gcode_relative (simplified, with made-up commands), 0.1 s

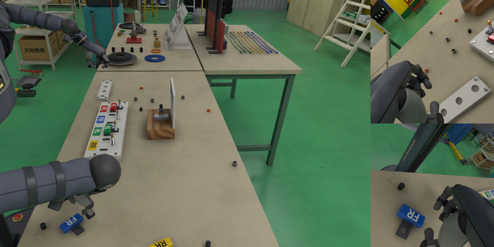R 349 -372 34, -4 5 -100, -61 79 6, 22, tips 17 21 107, 17 73 108, 6 43 74, -10 40 66, -22 39 60. L 401 420 123, 5 -2 -100, -96 26 -6, 14, tips 18 -26 106, 18 -67 108, 6 -44 74, -10 -40 66, -21 -39 59. Base. Camera 475 -925 621, 22 82 -52, 97 -24 3

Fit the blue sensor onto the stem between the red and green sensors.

T1 G91 G1 X-3.0 Y-1.0 Z-7.3 A0.0 B0.0 C0.0 S22.1
T2 G91 G1 X0.0 Y0.0 Z0.0 A0.0 B0.0 C0.0 S14.4
